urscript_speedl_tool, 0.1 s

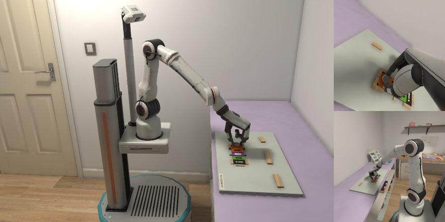R 335 714 1310, 0 100 0, 99 0 -12, 12, tips 17 43 177, 24 89 178, 10 63 99, -14 59 88, -31 57 79. Base. Camera 770, -1 37 93, 100 3 0

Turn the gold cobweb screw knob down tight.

speedl(in_tool([0.000, 0.000, 0.000, 0.00, 0.00, 0.00]), a=5)
rq_move(230)
set_thumb([-0.007, -0.053, 0.007])
set_index([-0.003, 0.054, 0.007])
set_middle([0.000, 0.000, 0.000])
set_ring([0.000, 0.000, 0.000])
set_little([0.000, 0.000, 0.000])
set_base([0.000, 0.000, 0.00])
